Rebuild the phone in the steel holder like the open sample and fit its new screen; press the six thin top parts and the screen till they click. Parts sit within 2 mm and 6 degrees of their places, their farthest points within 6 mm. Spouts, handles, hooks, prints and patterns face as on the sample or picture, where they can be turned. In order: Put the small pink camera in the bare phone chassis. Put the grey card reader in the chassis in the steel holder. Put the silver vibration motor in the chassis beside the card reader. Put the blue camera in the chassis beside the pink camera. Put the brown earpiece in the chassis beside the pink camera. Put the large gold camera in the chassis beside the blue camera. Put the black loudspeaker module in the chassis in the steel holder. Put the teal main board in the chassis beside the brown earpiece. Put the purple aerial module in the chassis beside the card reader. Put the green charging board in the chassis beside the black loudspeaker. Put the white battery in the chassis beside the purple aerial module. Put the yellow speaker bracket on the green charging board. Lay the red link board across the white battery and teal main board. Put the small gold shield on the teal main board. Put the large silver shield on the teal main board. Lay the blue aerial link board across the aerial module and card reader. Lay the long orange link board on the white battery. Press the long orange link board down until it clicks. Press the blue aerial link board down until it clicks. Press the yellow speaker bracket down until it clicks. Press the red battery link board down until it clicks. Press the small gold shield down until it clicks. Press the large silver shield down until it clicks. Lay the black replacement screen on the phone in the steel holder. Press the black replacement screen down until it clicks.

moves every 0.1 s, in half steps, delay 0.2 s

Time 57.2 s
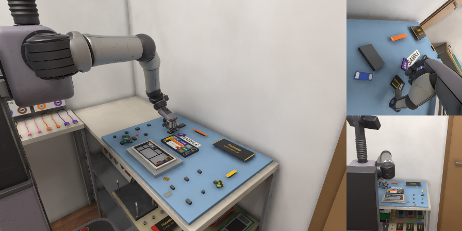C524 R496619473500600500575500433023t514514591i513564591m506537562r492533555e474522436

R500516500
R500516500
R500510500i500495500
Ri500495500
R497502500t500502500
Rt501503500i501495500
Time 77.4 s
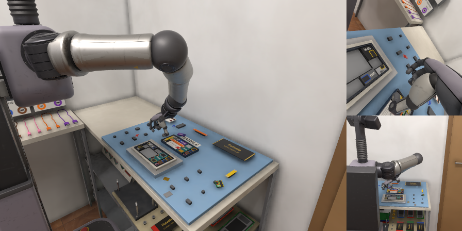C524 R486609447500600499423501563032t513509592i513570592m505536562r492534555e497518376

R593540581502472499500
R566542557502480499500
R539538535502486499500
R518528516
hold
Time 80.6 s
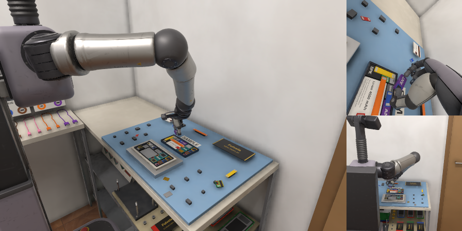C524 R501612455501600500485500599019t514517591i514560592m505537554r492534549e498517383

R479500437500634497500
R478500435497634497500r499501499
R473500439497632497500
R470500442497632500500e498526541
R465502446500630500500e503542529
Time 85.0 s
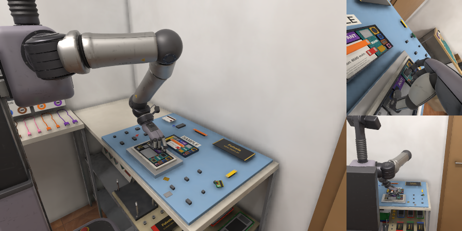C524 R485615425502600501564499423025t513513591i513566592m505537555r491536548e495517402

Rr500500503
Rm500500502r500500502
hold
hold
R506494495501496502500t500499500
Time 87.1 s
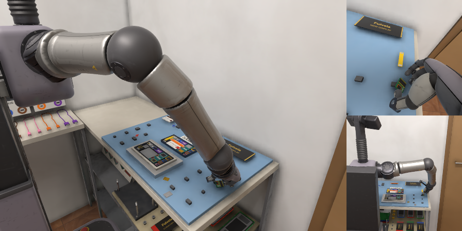C524 R535617382469587539593520530023t513514590i513564592m505536562r492534555e485516343

hold
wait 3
R500496503
R498496504
hold
hold
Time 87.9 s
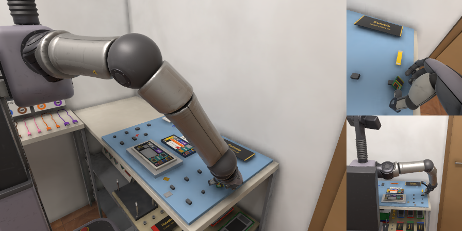C524 R536618381469587539593519532023t513514590i513564592m505536562r492534555e485518343

hold
R495506504500498500500t500503500i500497500
R495512507500498503500t501504500i501495500
R495512507t501504500
R495508504i501495500
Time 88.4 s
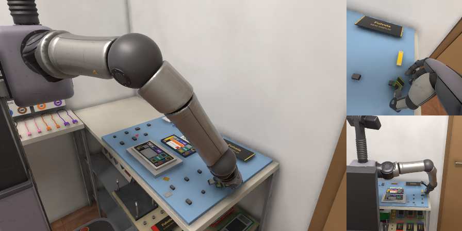C524 R536618382469586539593519532022t513515590i513563592m505536562r492534555e485518343

R495504504t500502500i500495500
Rt500502500i500495500
Rt500503500i500495500
Rt501503500i501495500
Rt501504500i501495500
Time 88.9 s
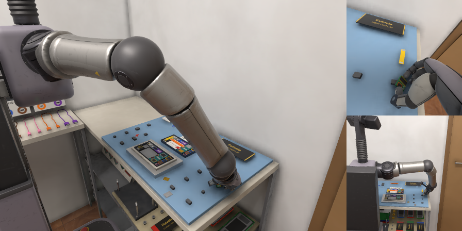C524 R535620382467586539592520533013t514520590i514555592m505536562r492534555e486519344

R498494501t500501499i500498499
R498480501t500503499i501496498m500500499r500500499
R498462501499498498500t500504498i501496497m500500497r500500497
R498452501502494496500t500506498i501493497
R498454501505484493500t500506498i501492497m500500497
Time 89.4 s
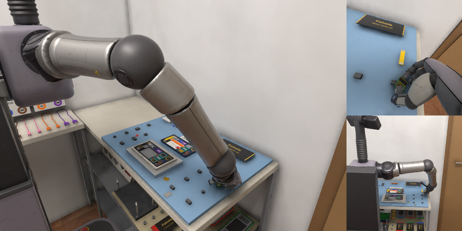C524 R535618382467586539592520533011t514521591i515554592m505536562r492534555e485518344

R498466501516462484500t500507497i501491496m500500497r500500498
R498476501522440474500r500500498
R497486497527426467500
R499490496530422464500m500500497r500500498e524544535
R499494498532418463500e540548563
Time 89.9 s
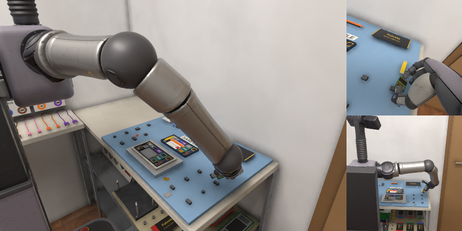C524 R535611383467586539583507555011t515521591i514554592m505536557r492534551e483517340

R495494509537406457500
R479498522540396451500m500501498r500501498
R449500542539388450500
R416500565536386449500
R387498589530388449500
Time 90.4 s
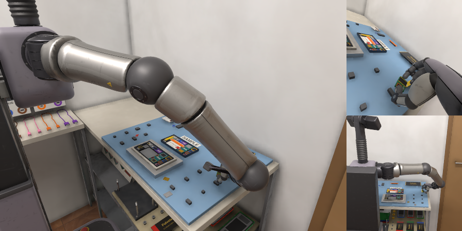C524 R534610384468587537530472591011t515521591i514554592m505537554r492535548e489528351

R368496604523396452500r500501499
R356496614514414460500
R351494618503438469500
R348494618495462478500
R348494618490482485500
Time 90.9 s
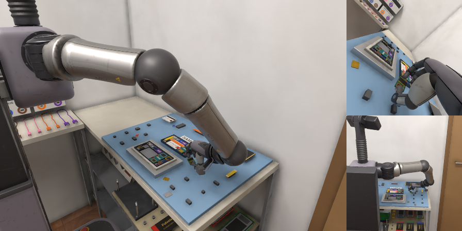C524 R511611403472591530453460578012t515521591i514554592m505537553r492536547e492525357

R348496618487494487500
R355498613485498489500
R374502599487500490500
R400506577489500493500
R434510549
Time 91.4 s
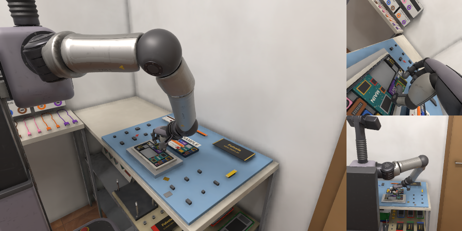C524 R481611427479596520439471574012t515521591i514554592m505537553r492536547e494517360

R462512526496502498500
R483508511
hold
hold
hold
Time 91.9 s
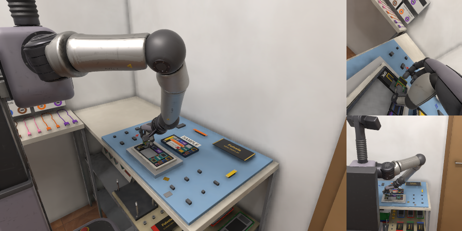C524 R471613435482597516439476575012t515521591i514554592m505537553r492536547e496517368

hold
hold
hold
R499500498
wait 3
R498500501495500507500
R498502501490498513500
R498504501489498515500
R500508500490500513500e506500532
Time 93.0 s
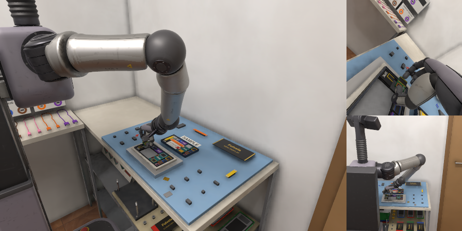C524 R471613435480597515439476576012t515521591i514554592m505537553r492536547e496517368

R497510500e504502520
R497510500e502508509
R498508501e501508504
R500506500t499507496
hold
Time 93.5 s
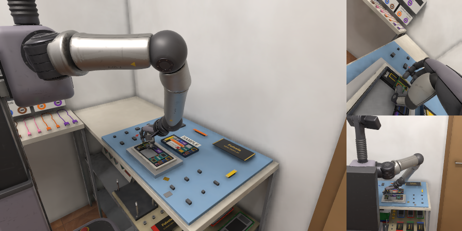C524 R470615435473596510441475577012t515521591i514554592m505537553r492536547e497518373

hold
hold
R498500501t499505497i501493497
Rt500502499i501498499
Rt500499500i500501500
R497500500t500497500i500502500
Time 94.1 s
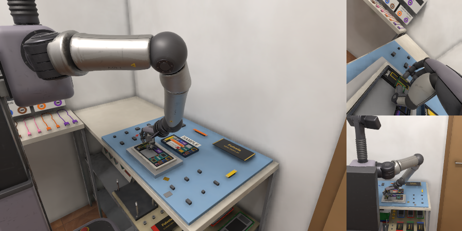C524 R470616434473596510441475577012t514522591i514554592m505537553r492536547e497518374

Rt499496500i499503500
Rt500498500i499504500m500499503r500499502
R498496501t500501499m500500505r500498505
R498492501i500501499m500500505r500498506
R498486501m500500505r500499505
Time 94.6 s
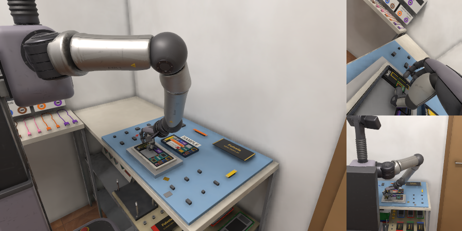C524 R470616434473596510441475577016t514518591i514557592m505537554r492536547e497519373

R498484501m500500504r500500504
R498486501m500500503
R498488501m500500502r500500502
hold
hold
